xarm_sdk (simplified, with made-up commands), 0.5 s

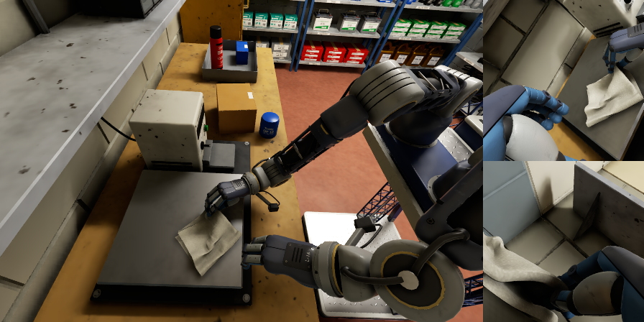R 854 161 88, 68 39 -62, 54 31 78, 0, tips 13 35 105, 18 45 106, 4 42 105, -11 38 102. L 725 320 212, 17 -6 -98, -92 34 -18, 60, tips 13 -3 105, 18 -76 105, 3 -75 105, -11 -76 102. Camera 794 441 618, -3 -66 -75, -100 -2 5
right.set_servo_cartesian([853.6, 160.5, 88.1, 128.5, -0.2, 120.1])
right.set_gripper_position(0)
right.move_thumb(13.1, 35.4, 105.4)
right.move_index(18.3, 45.1, 106.4)
right.move_middle(3.6, 42.3, 105.4)
right.move_ring(-10.5, 38.2, 102.4)
left.set_servo_cartesian([725.3, 319.7, 212.4, -169.8, -0.1, -110.1])
left.set_gripper_position(629)
left.move_thumb(12.7, -3.3, 104.7)
left.move_index(17.6, -75.6, 105.3)
left.move_middle(3.3, -75.3, 105.0)
left.move_ring(-10.6, -75.7, 102.3)

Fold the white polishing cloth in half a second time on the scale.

right.set_servo_cartesian([853.6, 160.6, 92.6, 128.5, -0.2, 120.0])
right.set_gripper_position(86)
right.move_thumb(12.8, 24.4, 103.8)
right.move_index(17.2, 55.4, 105.5)
right.move_middle(3.2, 54.6, 105.0)
right.move_ring(-11.6, 56.5, 102.4)
left.set_servo_cartesian([725.3, 319.6, 212.4, -169.8, -0.1, -110.1])
left.set_gripper_position(628)
left.move_thumb(12.8, -3.3, 104.7)
left.move_index(17.6, -76.0, 105.1)
left.move_middle(3.4, -75.5, 105.0)
left.move_ring(-10.6, -76.0, 102.1)
